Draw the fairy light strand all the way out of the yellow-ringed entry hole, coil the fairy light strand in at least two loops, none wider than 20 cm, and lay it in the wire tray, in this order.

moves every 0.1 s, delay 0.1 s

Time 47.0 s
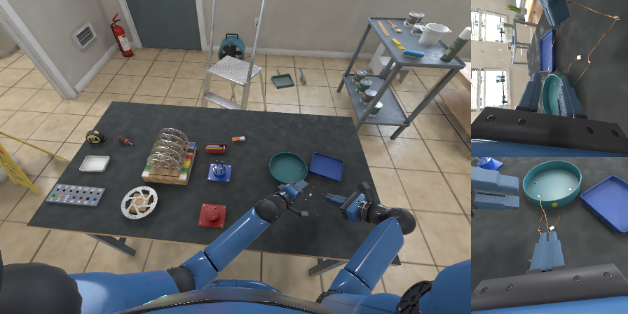C553 R585686339449562560576500565002e558655249 L562681349570539560470592474030e461653261

hold
hold
hold
hold
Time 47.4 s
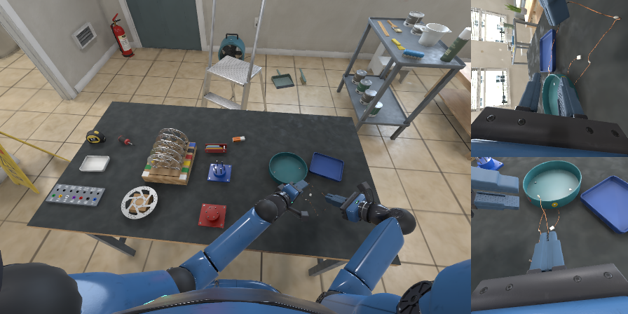C553 R585686339449562560576500565002e558655249 L562681349570539560470592474030e461653261

hold
hold
hold
hold
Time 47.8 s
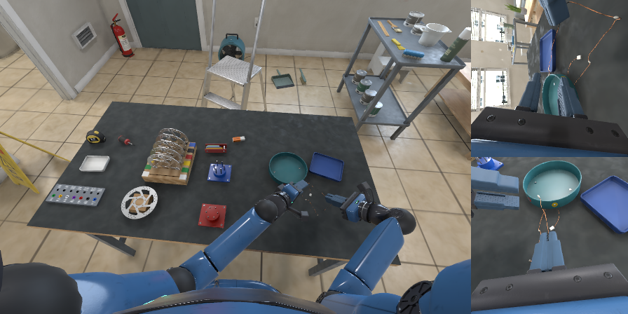C553 R585686339449562560576500565002e558655249 L562681349570539560470592474030e461653261

hold
hold
hold
hold
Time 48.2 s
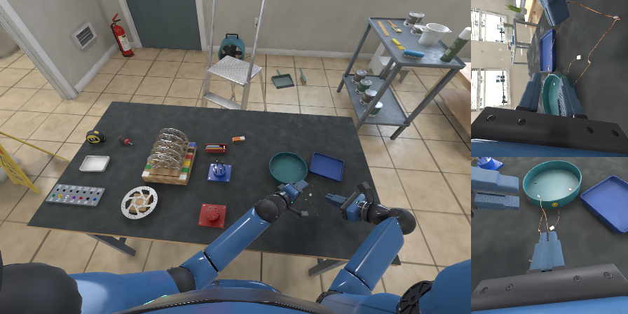C553 R585686339449562560576500565002e558655249 L562681349570539560470592474030e461653261

hold
hold
hold
hold
